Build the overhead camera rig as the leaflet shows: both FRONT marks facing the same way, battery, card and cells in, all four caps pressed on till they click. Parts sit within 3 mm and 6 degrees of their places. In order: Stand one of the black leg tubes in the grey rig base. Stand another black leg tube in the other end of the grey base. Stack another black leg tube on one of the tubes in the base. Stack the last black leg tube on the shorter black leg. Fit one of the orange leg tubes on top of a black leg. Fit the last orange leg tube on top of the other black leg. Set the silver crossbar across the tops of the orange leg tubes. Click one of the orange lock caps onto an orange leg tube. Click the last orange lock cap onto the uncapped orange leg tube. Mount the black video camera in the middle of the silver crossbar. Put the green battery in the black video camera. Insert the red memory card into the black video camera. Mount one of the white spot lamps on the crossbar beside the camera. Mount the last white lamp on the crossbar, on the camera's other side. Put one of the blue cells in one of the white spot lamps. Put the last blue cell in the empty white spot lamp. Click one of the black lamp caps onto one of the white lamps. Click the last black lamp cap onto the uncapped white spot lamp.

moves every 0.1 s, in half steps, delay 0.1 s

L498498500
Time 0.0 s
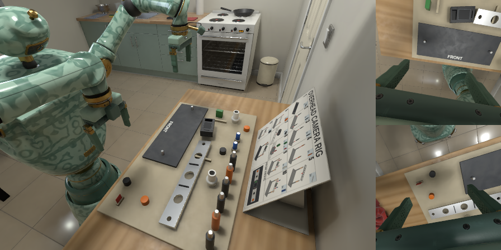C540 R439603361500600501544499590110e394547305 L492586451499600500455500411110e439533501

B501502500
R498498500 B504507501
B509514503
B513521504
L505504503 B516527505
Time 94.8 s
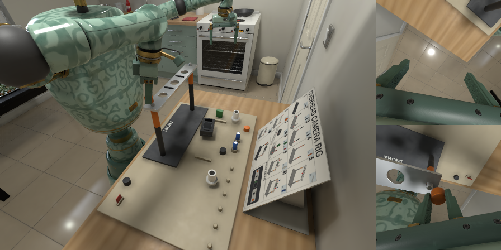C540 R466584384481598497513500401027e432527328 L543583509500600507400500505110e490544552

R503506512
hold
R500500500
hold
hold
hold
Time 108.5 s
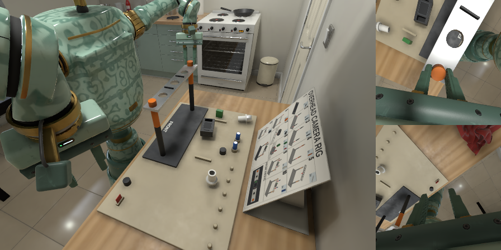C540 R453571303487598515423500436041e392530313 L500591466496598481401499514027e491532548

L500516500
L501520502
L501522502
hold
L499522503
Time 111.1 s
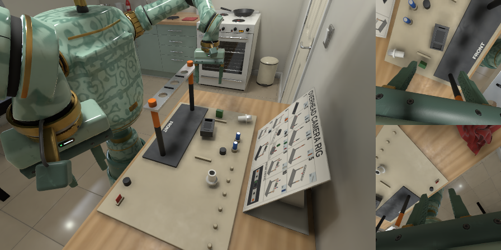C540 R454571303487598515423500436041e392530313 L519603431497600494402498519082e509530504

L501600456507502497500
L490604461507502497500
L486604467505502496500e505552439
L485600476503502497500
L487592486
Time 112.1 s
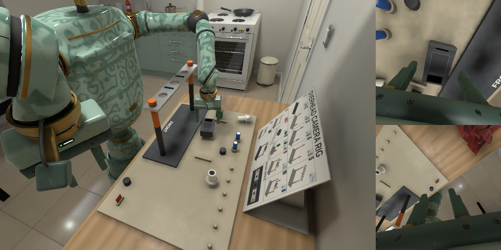C540 R454571303487598515423500436041e392530313 L516640420499600501402499521082e511551484

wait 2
L501514502
L501530502
L501536502500502500500
L500534500
L500526500
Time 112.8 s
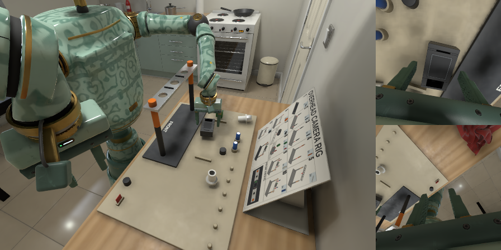C540 R454571303487598515423500436041e392530313 L517646421499600501402499522082e511556483

L498520501
hold
hold
hold
L498500501500500500462
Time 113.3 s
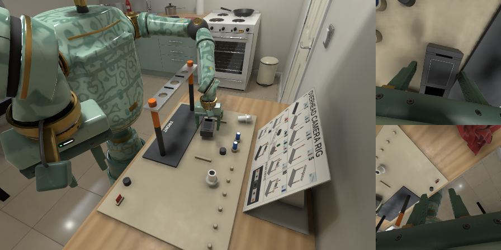C540 R454571303487598515423500436041e392530313 L517650421499600501402499522082e511558482

hold
hold
hold
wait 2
L500472500
L499442498
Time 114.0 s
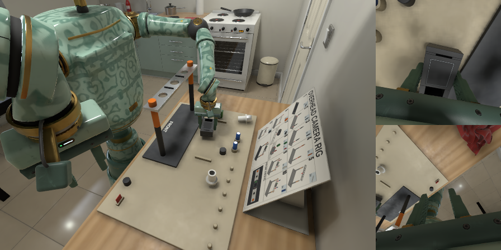C540 R454571303487598515423500436041e392530313 L517650421499600501402499522056e511558482

L497410493e501438506
L493392488500502500500e497428503
L490382487500504500500e494426507
L489384489500506500500e492428506
L488382492500508500500
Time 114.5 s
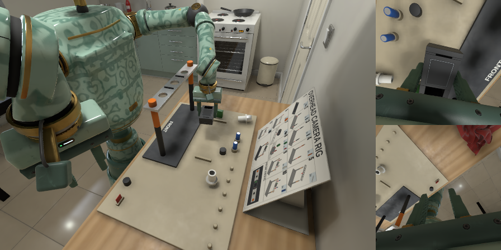C540 R454571303487598515423500436041e392530313 L515624418499600500403499524056e510539485

L485382495500508500500
L477384503500508500500
L472388510500508500500
L460392519500508500500
L448400526501508502500
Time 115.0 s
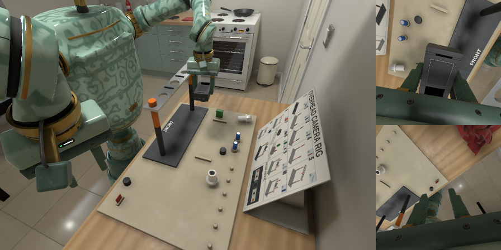C540 R454571303487598515423500436041e392530313 L511597418500600500405500530056e507525488

L432416533503510501500
L415436536502508499500e470442532
L407464531500506500500e473452522
L409488521501506502500
L436508512
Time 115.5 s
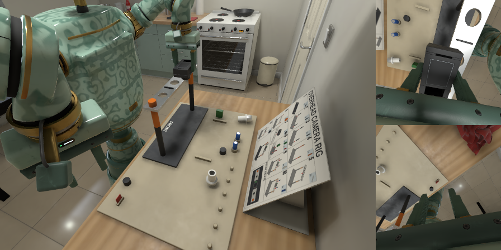C540 R454571303487598515423500436041e392529313 L493579426500600500407500537056e500510497

L467516505501502502500
L487512501
hold
hold
hold
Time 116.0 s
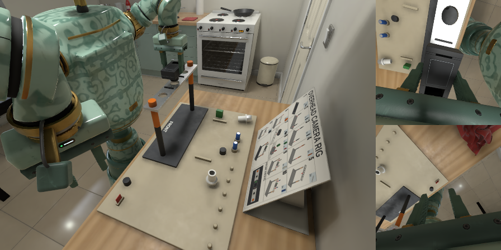C540 R454571303487598515423500436041e392529313 L484581427499600501408499538056e499509496

hold
hold
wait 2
L498500501
L500506500
L501510502
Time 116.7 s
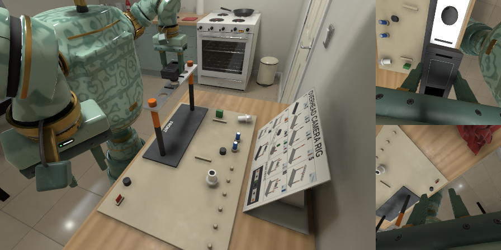C540 R454571303487598515423500436041e392529313 L484582427499600501408499538056e499509496

L501510502
L500508500
L500508500
L498508501
L498508501
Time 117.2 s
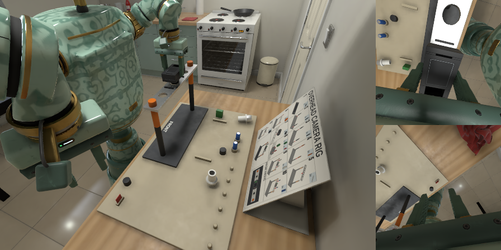C540 R454571303487598515423500436041e392529313 L484584427499600501408499539056e500511495

L498510501
L498510501
L498508501
L500508500
L500508500
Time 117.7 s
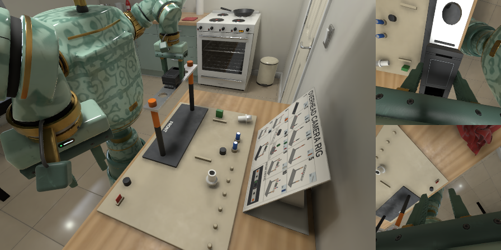C540 R454571303487598515423500436041e392529313 L484588427499600501408499538056e501513494

L500508500
L499510503
L499510503
L500506500
L500502500
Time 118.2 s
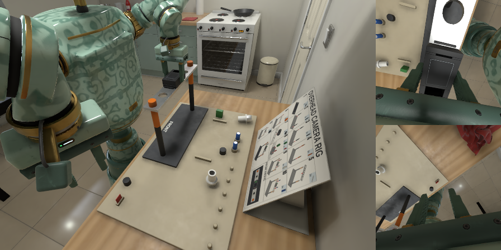C540 R454571303487598515423500436041e392529313 L484590427499600501408499538056e502514494

hold
hold
L500500500
L500500500502500499512
L500498500
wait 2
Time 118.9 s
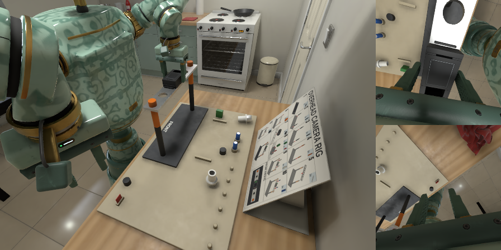C540 R454571303487598515423500436041e392529313 L484590427499600502408499538068e502514493

L499496503
L499480503498500501500
L501460502
L512450502
L527450502
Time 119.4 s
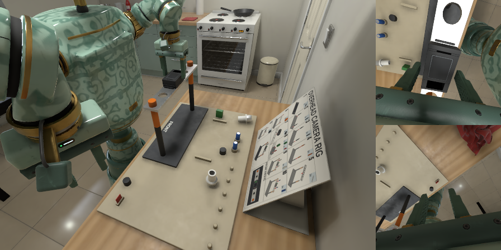C540 R453571303487598515423500436041e392529313 L485583427499600501408499538068e500511496

L560462503500502500500
L590478507
L601508513500502500500
L598536517499502498492
L585562521501504497500
